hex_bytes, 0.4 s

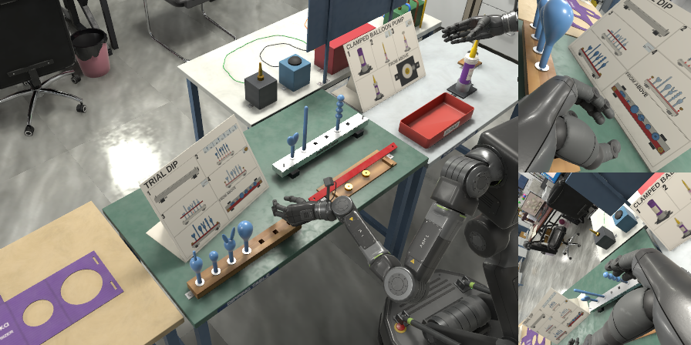R 604 879 1461, -88 19 -43, -34 38 86, 96, tips 15 -12 123, 21 106 124, 4 106 125, -13 107 122, -28 104 102. L 41 1287 1128, -52 40 76, 83 1 56, 28, tips 15 -25 125, 24 -67 126, 6 -68 126, -10 -41 65, -21 -39 59. Base. Camera 1376, -2 71 70, 100 3 0

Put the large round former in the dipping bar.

7FF7FC7FE8008008000008008008008008008008008008008008008008008008006EE4BC60180B8497EBB66800800800800800800800800800800800800800800800800800800
